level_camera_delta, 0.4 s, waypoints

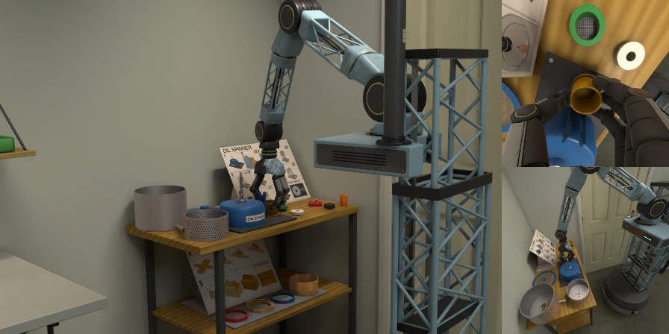R 63 511 2424, 0 100 1, 90 0 -43, 50, tips 0 -36 175, 30 20 177, 0 37 178, -30 21 177. Camera 569, 0 15 99, 100 2 0

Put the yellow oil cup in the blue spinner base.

R500502500500500500485t500518495i500492497m500487497r500491497
